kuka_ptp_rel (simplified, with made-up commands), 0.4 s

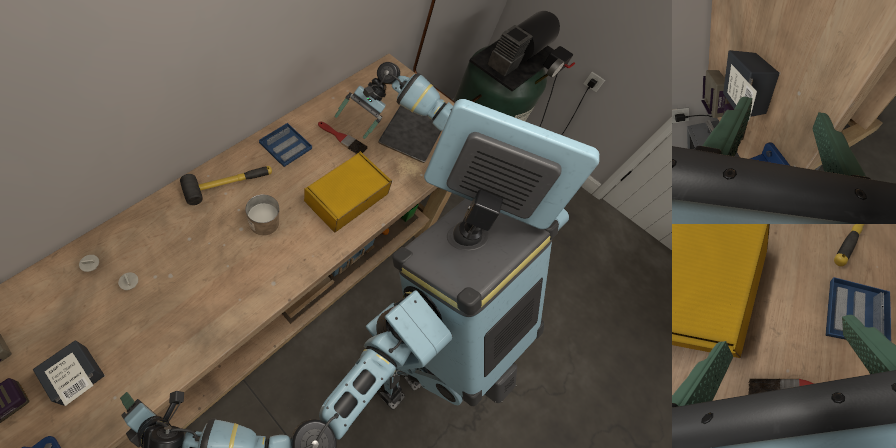R joints 114 21 -70 37 -65 89 -99, 682 -160 1061, 1 68 -73, 89 33 32, 110. L joints 127 106 -95 60 -63 55 -136, 347 848 1023, 76 13 -64, -63 -11 -77, 62. Torso joints 422. Base. Camera -41 653 2234, 34 -38 -86, -65 -75 7

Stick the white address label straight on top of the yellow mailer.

R: PTP_REL {A1 -0.02, A2 0.05, A3 0.01, A4 0.03, A5 0.01, A6 0.01, A7 -0.02}
L: PTP_REL {A1 -0.04, A2 0.08, A3 0.09, A4 0.17, A5 -0.11, A6 -0.01, A7 0.12}
SET_base({forward -7.5, left 56.8, turn_left -3.07})
